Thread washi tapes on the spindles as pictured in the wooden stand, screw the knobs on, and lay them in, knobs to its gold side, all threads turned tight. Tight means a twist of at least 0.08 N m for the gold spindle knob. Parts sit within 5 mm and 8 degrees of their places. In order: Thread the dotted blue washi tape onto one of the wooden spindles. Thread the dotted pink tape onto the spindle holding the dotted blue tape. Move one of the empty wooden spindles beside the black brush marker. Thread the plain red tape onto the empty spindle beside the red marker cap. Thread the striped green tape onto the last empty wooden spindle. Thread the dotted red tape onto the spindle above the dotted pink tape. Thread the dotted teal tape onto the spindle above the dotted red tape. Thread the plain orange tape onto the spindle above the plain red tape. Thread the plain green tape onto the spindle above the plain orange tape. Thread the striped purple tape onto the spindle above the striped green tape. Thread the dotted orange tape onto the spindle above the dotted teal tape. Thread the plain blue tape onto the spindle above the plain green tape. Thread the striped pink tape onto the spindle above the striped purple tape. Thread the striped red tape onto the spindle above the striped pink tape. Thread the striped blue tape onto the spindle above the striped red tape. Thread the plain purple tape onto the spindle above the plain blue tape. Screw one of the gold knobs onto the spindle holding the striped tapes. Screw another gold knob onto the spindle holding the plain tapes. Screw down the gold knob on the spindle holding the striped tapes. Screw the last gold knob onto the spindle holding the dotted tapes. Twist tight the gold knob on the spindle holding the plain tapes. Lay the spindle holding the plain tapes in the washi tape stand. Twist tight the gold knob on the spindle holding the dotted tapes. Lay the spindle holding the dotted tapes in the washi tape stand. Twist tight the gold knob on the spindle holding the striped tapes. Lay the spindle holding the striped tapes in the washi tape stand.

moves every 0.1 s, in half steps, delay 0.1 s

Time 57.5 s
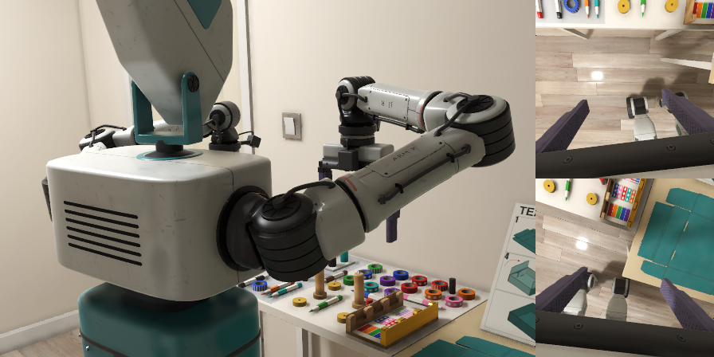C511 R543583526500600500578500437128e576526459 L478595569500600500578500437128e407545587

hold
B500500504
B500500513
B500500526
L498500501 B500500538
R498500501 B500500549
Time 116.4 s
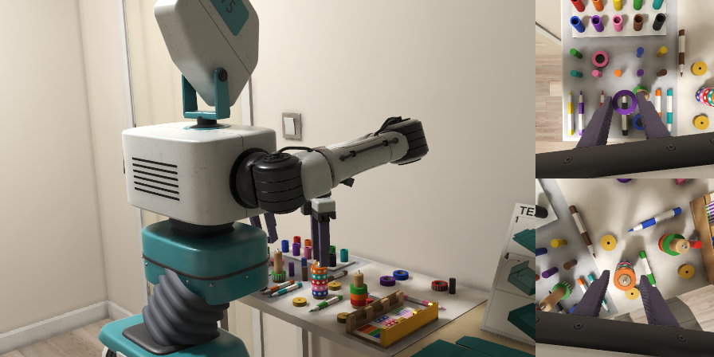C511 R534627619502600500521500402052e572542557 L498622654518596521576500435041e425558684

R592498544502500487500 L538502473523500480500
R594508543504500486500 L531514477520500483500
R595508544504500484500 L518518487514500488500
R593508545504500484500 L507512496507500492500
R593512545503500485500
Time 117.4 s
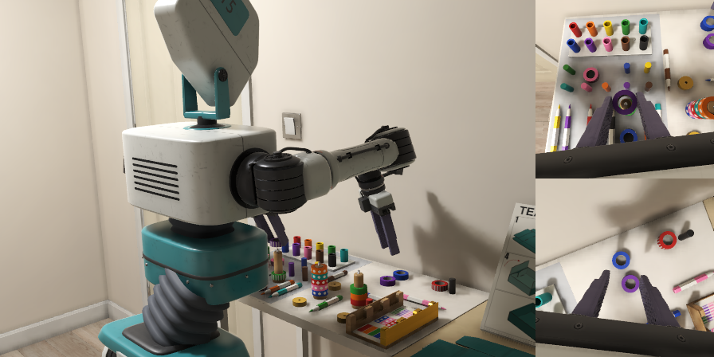C511 R584631642527596505520500402052e567549565 L506623649532587538576500435041e437562682

R520542511504498491500
R505524504501498495500
R499508503501500497500
hold
hold
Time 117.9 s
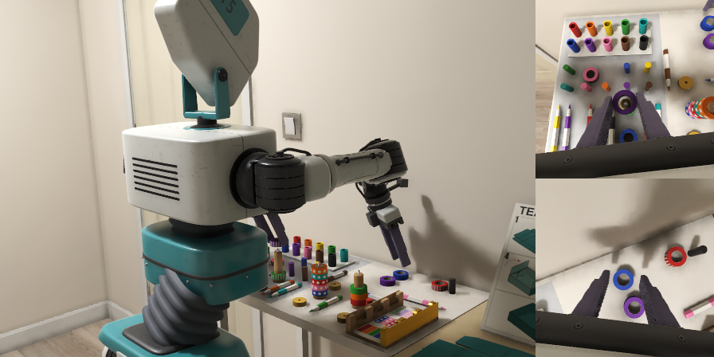C511 R591640645534594507521500402052e564555569 L506623649532587538576500435041e437562682

L499514498
L499528498
L500536500
R500502500 L500542500
R500518500 L500544500
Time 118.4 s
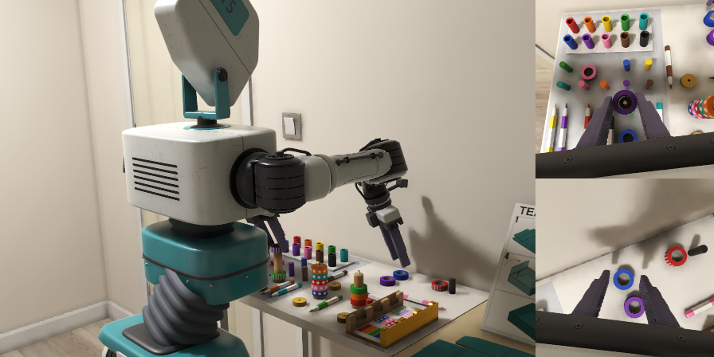C511 R591640645534594507520500402052e564555569 L506629649532587538576500435041e437564682

R500534500 L500544500e502516496
R500538500 L500544500
R500534500 L500542500
R500526500 L500532500
R500516500 L500518500
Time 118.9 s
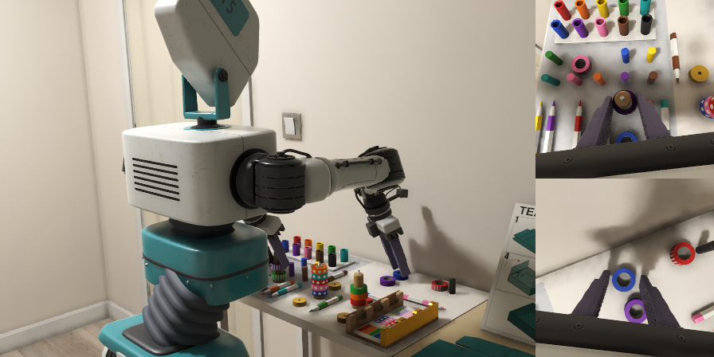C511 R591649645534594507520500402052e562561570 L506642649532587538576500435041e437571681

R500508500 L500506500
hold
hold
R500500500501500502486 L500500500500500500511
hold
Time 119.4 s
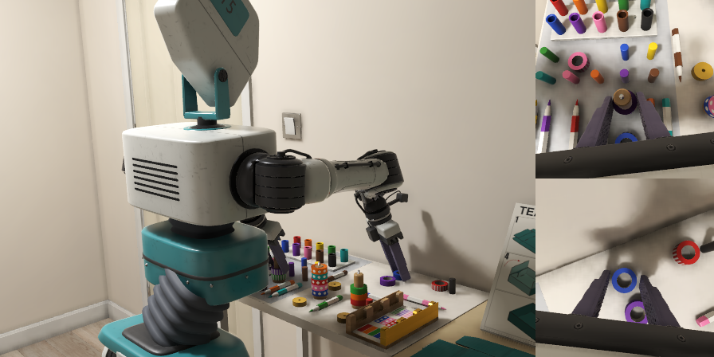C511 R591650645534594507521500402052e562562570 L506643649532587538576500435041e437571681

hold
hold
hold
hold
R500500500500500500496
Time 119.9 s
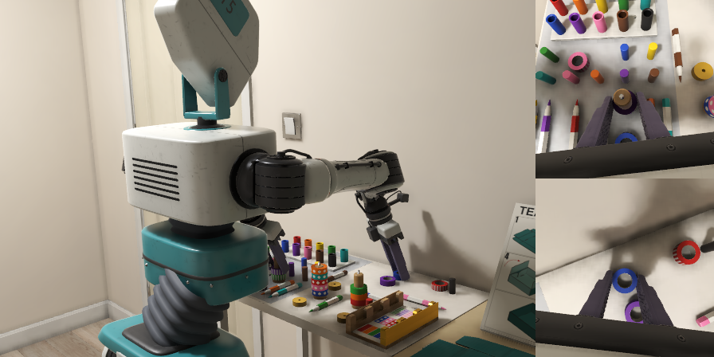C511 R591650645533594507520500402041e562562570 L506643649532587538576500435053e437571681

hold
R500496500 L500496500
R500478500 L500478500
R496458498e509466495 L500456500
R484438481 L500428500
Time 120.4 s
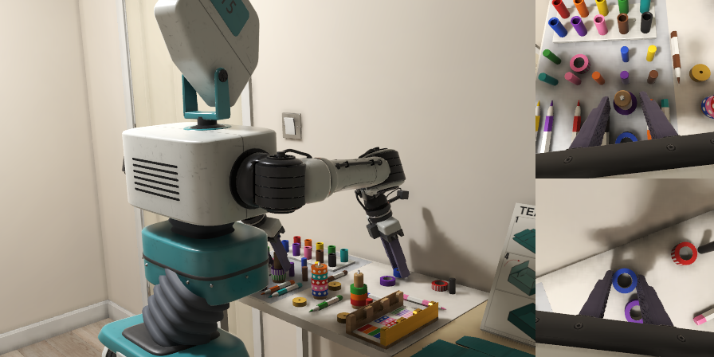C511 R591647645533594507521501402041e563560569 L506640649533587538576500435052e437570681

R473424465 L498410504499498503500
R460428447 L497420523495494507500
R448442435498500501500 L499446547486490512500
R442454427 L499484570479488515500
R440462424 L499516586475486517500
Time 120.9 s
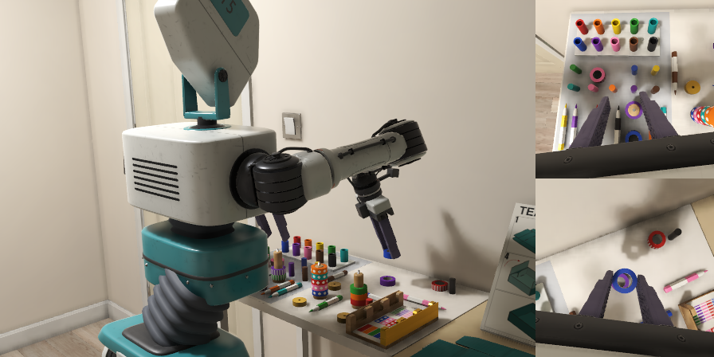C511 R580629632534594508521501402041e571544558 L505621657525591533579500439052e433559683

R439466422 L499534591474484520500
R439466422 L500542588473484518500
R439468422 L499554577472484516500
R439472422e504466463 L498562564474484515500
R441484426 L499558538481486511500
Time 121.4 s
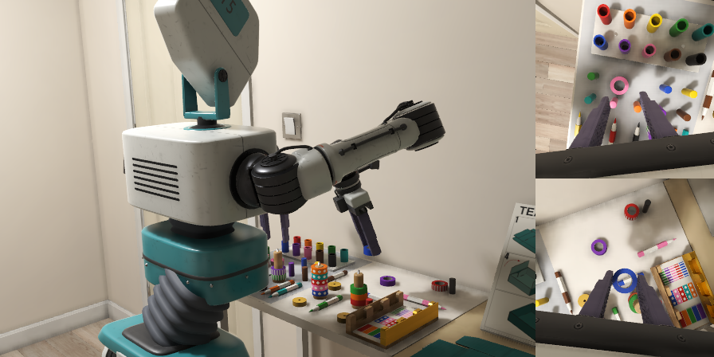C511 R562619609534594508521501402041e576531542 L505635681503600506588500453052e428561683

R447502433 L499548514488490507500
R468522461 L500528504493496504500
R490536487
R499528498
hold
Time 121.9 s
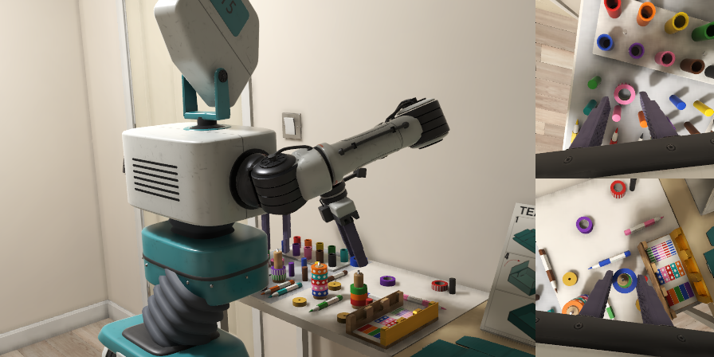C511 R555623599533594507521500402041e577532540 L505641683500600500590500457052e431564683

hold
hold
R499514503
R500528504499500498500 L498502501
R499534503 L499518503
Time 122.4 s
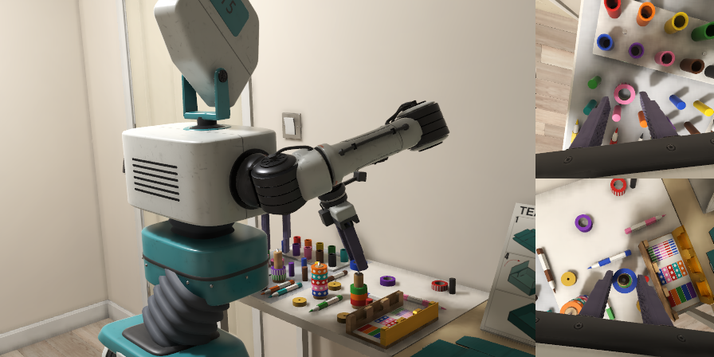C511 R555627600534594507521500402041e577535542 L505641683500600500590500457052e430564683

R499534503 L501534502502500499500
R500534500 L500538500
R500532500 L500536500
R500526500 L500526500
R500516500 L502516499
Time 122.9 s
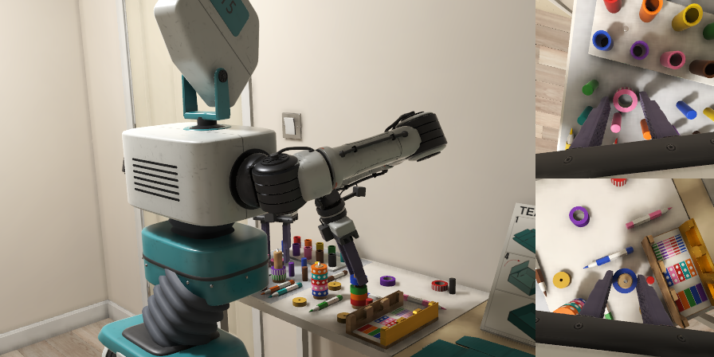C511 R554635600534594507521500402041e577539545 L505650684500600501590500457052e431567682

R500506500 L500508500
hold
hold
R500500500500500500511 L500498500500498500486
hold
hold
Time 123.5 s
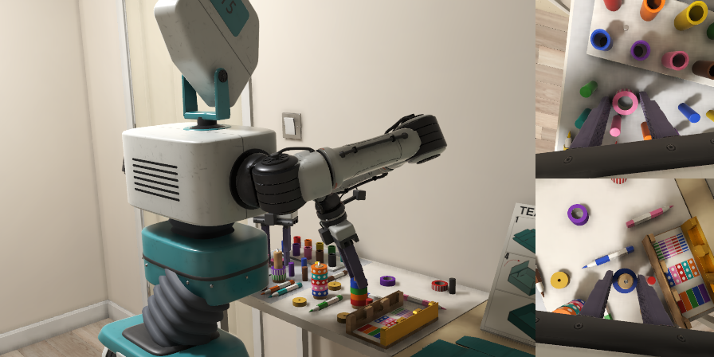C511 R555637600534594507521500402043e577540545 L505651684500600501590500457052e431568682

hold
hold
hold
R500498500 L500498500
R500482500 L500480500500500500496
R503464501 L500456500
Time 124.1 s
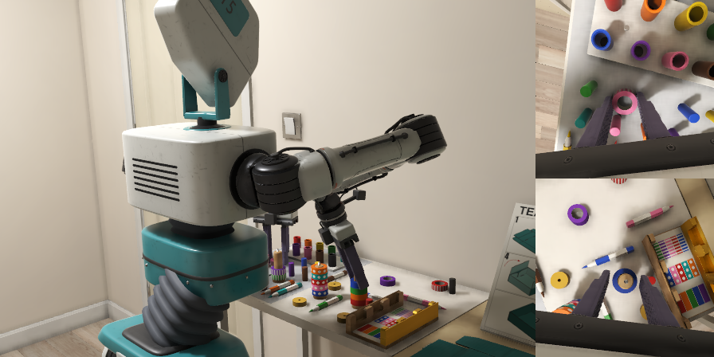C511 R555636600534594507521500402052e577540545 L505651684500600501591500457041e431568682

R520452507501504497500 L501428497500492500500
R542450517501510497500e496468489 L499408491500484500500
R567470528500514496500 L499406470498476501500
R585496534500516493500 L499418447498470501500
R592512535502516492500 L502444425499466503500e514476501
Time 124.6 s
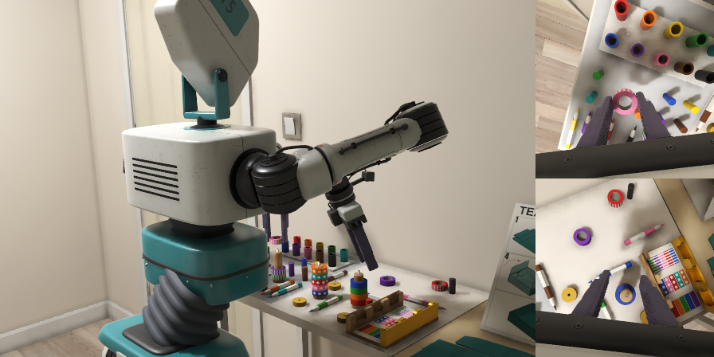C511 R563626604536593505514500401052e577534542 L505631680501600501595500468041e429561683

R591516537502516492500 L500470405498466501500e522486499
R591518537499516491500 L499488399500466500500e522496499
R590518536499516491500 L499500403500468500500e529502497
R590518536502516492500 L500510424498474501500e530506496
R590522536502516492500 L500516449498482501500
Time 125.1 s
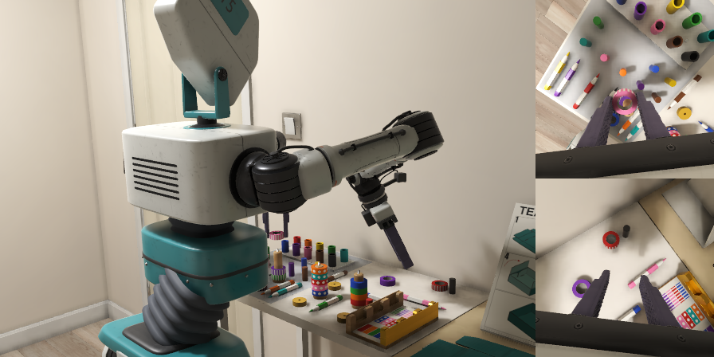C511 R589630614543590498498499400052e576539548 L505623656500600502600500500041e435557683

R585528534499516491500 L499512475497490499500
R576530532499514491500
R553534523500510493500
R530532512501508495500
R513520506
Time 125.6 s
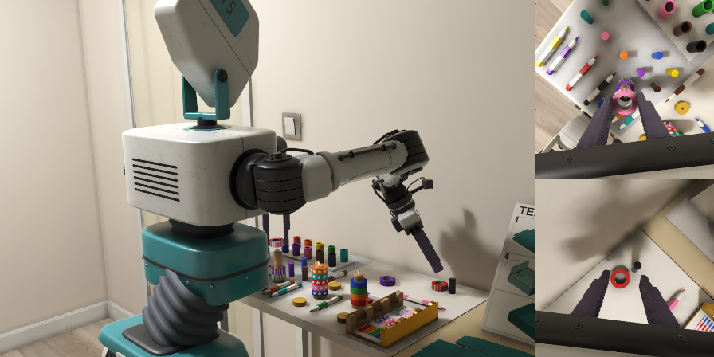C511 R610637622548587491483499401052e571550559 L505625649500600501600500508041e438559683

R504506502501500497500
hold
R498500501
hold
hold
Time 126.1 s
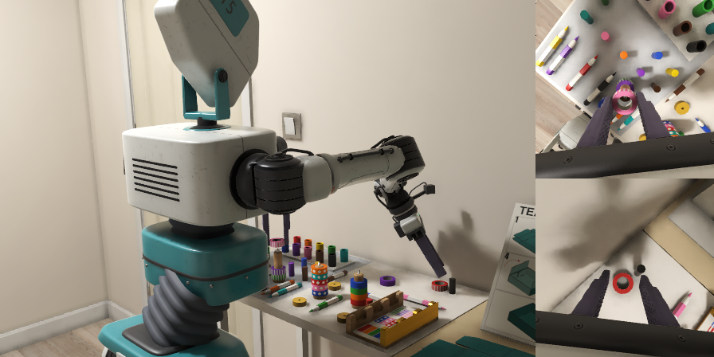C511 R612640623549586491482500402052e570553560 L505625649500600500600500508041e438559683

L502514499
R500502500 L502528499498502501500
R500518500 L502540499
R498532501 L503546501
R498538501 L500550500
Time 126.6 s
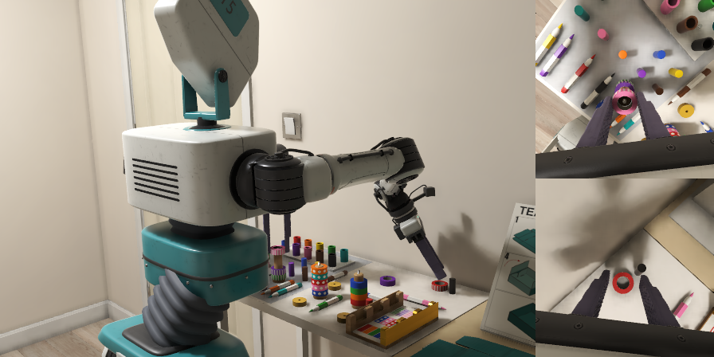C511 R612643623549586491482500402052e570555561 L505633649499600500600501507041e438563682

R500536500 L500548500
R502526499 L500534500
R500516500 L500518500
R498508501 L500508500
hold
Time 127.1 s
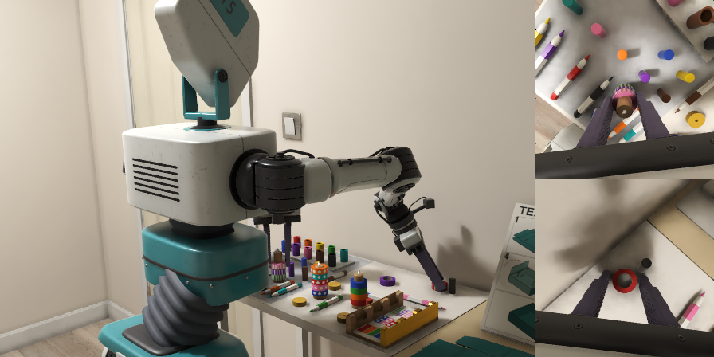C511 R612650623549586491482500402052e569559562 L505641649500600500600500507041e438566682

R500500500
R500500500500500500486 L500500500500500500511
hold
hold
hold
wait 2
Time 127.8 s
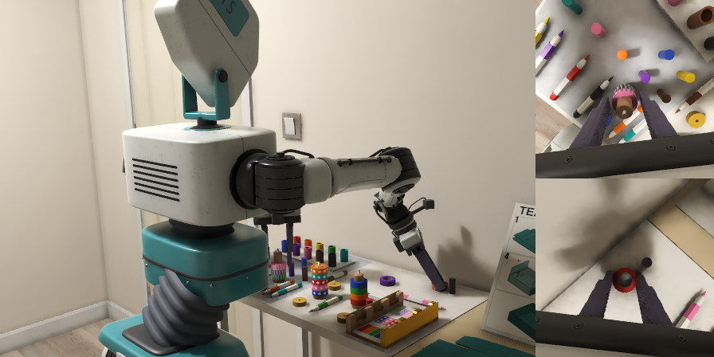C511 R612650623549586491482500402041e569559562 L505641649500600500600500507052e438566682

R500496500 L500496500
R498480501500498500497 L500482500
R490462503500492500500 L500462500
R460454511501480502500 L500438500500498500500
R432456519501470502500 L496420505
R415462524500464500500 L477424525500494500500
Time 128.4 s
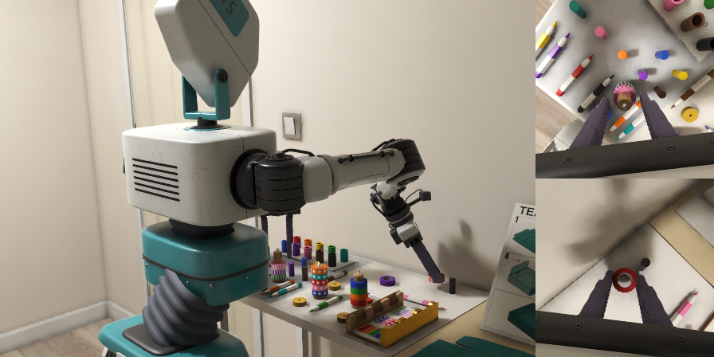C511 R607643624550587495490500401040e571553559 L505633649500600500600500508052e438563682

R407468524500464500500 L457440546500490500500
R406472525500464500500 L445462560501488502500
R406474525498464501500e489466509 L440480567501488502500e420482498
R407476526498464501500 L437492571500488500500
R404476526500464500500 L436498572498488501500
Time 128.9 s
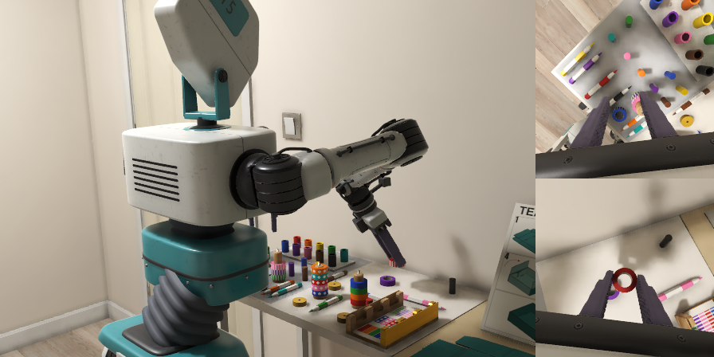C511 R580633632548586514528500404040e570541559 L492618664500600500598500518052e417555683

R404476526500464500500 L436502572499488503500
R404476526498464501500 L436504572501488502500
R404476526498464501500 L437508571502488499500
R404474526500464500500 L443514565500488500500
R403474524501464502500 L460520546501490502500
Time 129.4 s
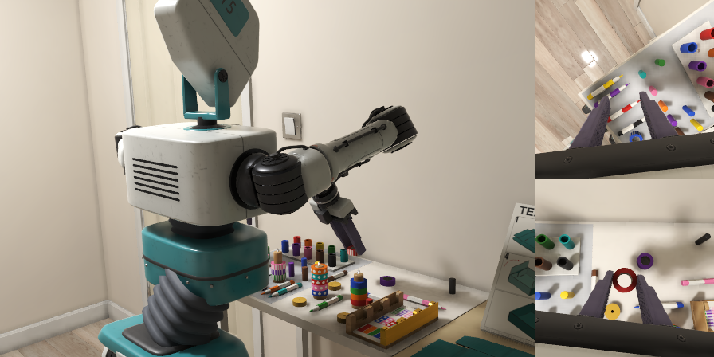C511 R555627638541586528557500418040e566537563 L476619682500600500596500528052e400556679

R405476523499464503500 L477524527501494502500
R403476524500462500500 L488516511
R403476524500462500500
R402476522500464500500
R403480524500464500500
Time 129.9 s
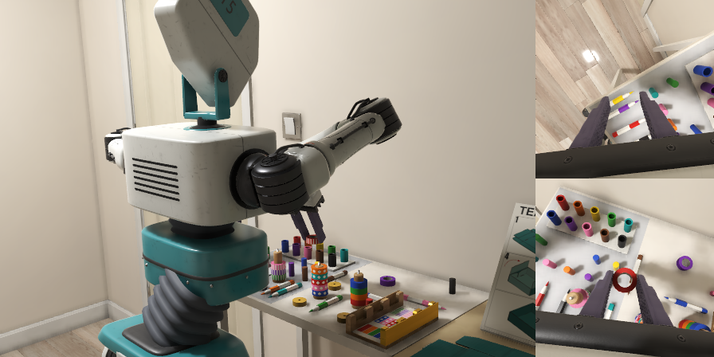C511 R525619645527587542584500446040e557532571 L469623689500600499594501533052e395556677

R406492522501466502500
R418506518501470502500
R450526510500480500500
R484538505
R500526500
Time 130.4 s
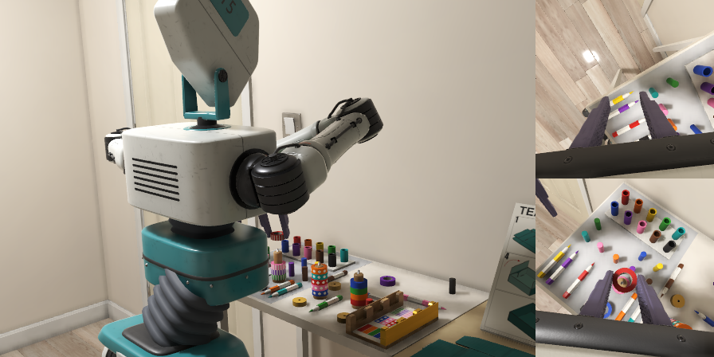C511 R505621649516587548595499469040e551535577 L469623689500600500594501533052e395556677

R502508499
L500500500
hold
R500504500
R500514500
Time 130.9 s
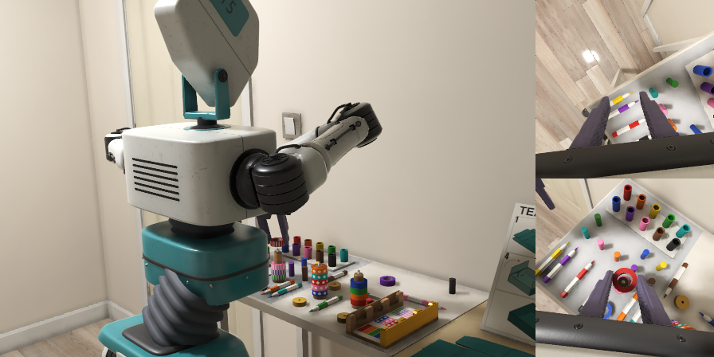C511 R505623649516586548595500469040e551536577 L469623689500600500594501533052e395556677

R500526500499500503500
R500534500
R502534499500500500500
R499534498
R500532500
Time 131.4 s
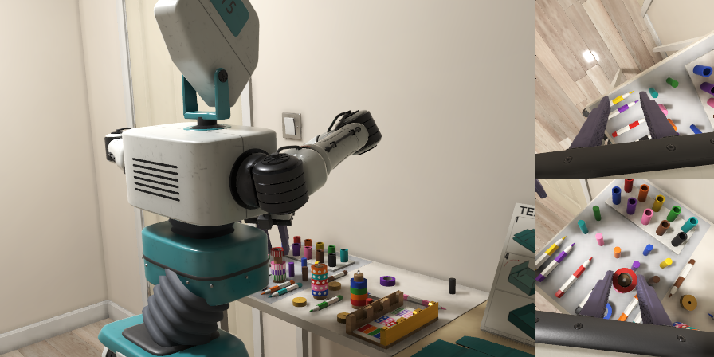C511 R505632649515587547595501469040e551541579 L469623689500600500594501533052e395556677

R500526500
R500516500500500500511
R500508500
hold
hold
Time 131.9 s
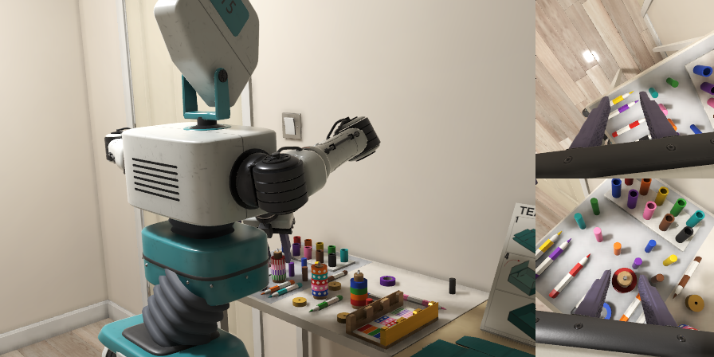C511 R505636649515587547595501469051e551544579 L469623689500600500594501533052e395556677

R500496500
R500478500
R500456500
R508432498497502499500
R520422495496504500500 L501500497
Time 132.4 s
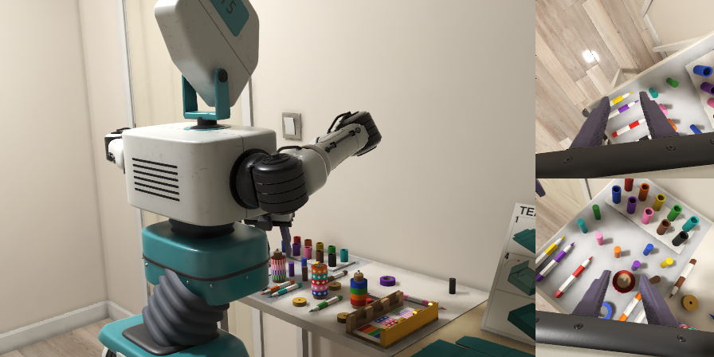C511 R506629649515587547595501469051e551541578 L469623689500600500594501533052e395556677

R554452489492508502500 L509502483
R589492483489514504500 L516504463502498499500
R606516483490516506500e547502457 L527508438
R605526481490514506500 L534510420
R602528480487514505500 L538510411e544500516
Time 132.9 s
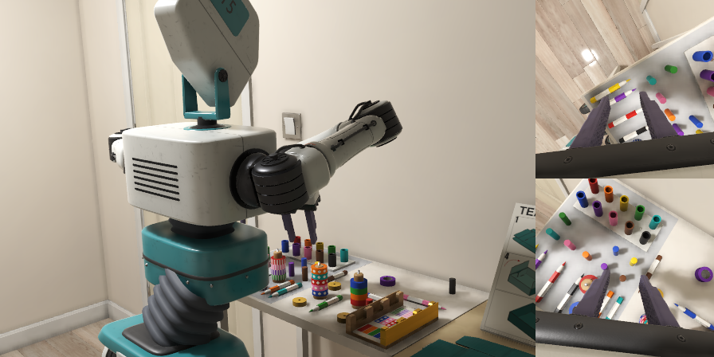C511 R526623646516591538591501459051e560534569 L474625678500600501594500534052e397557678

R602530480487516505500 L539510408
R602528480487516505500 L539512408
R602528480488516507500 L538514406
R601528478490516506500 L538514406
R601530478490514506500 L538520411
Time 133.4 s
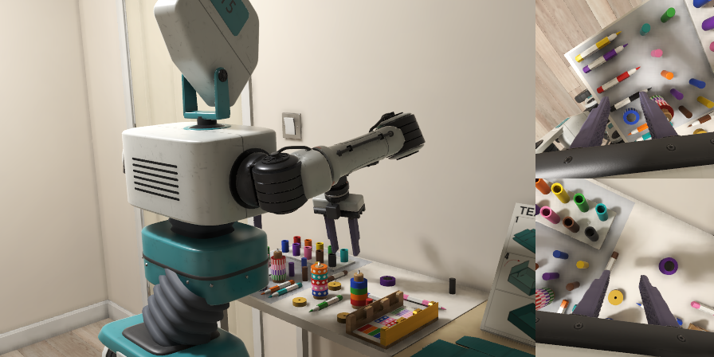C511 R557632640515596523583501445051e571542557 L486628650500600501594500534052e419560683

R597532480490514506500 L534536423
R590532484490514506500 L526550437
R569530488491512505500 L514552464
R543526491495508503500 L506544490e508516498
R521516497498504501500 L500526500
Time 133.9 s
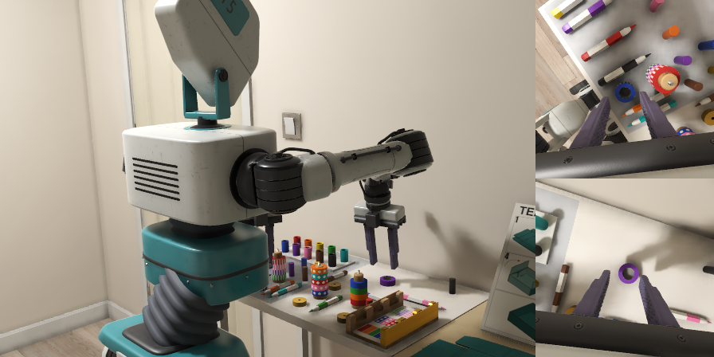C511 R578640636511598514577500436051e574549555 L492639636500600501594500534052e433567682

hold
hold
hold
hold
R498516501 L501516502500502500500
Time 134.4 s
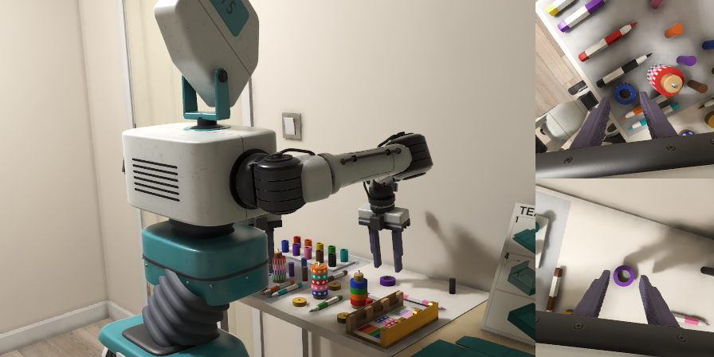C511 R579641635511599513576500435051e574551555 L492641636500600500594500534052e433567682

R497532502 L501534502
R498540501 L500538500
R500534500 L500534500
R500526500 L500526500
R500516500 L500516500
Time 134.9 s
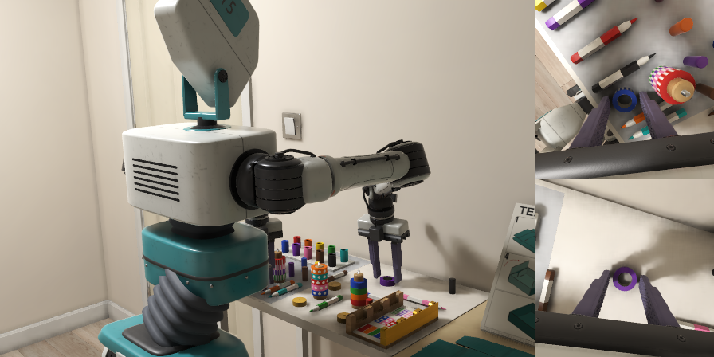C511 R579649636511599513576500435051e573555557 L492650636500600500594500533052e433571681

R500508500 L500508500
R500502500 L500502500
hold
R500500500499500498486 L500500500500500500486
L500500500
